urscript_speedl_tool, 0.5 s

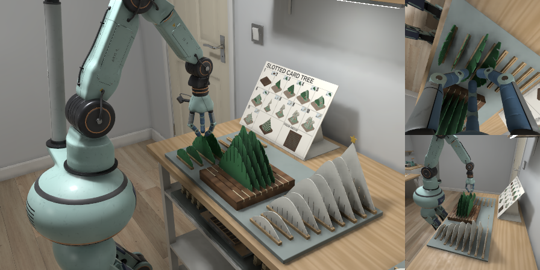R -34 674 1436, 0 100 0, 87 0 50, 18, tips 0 -17 147, 15 9 146, -15 9 147. Base. Camera 797, -2 43 90, 100 5 0

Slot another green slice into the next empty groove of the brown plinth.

speedl(in_tool([0.000, 0.000, 0.028, 0.00, 0.00, -0.02]), a=5)
rq_move(255)
set_thumb([0.000, 0.012, 0.000])
set_index([-0.006, -0.003, 0.000])
set_middle([0.008, -0.005, 0.000])
set_base([0.000, 0.000, 0.000])
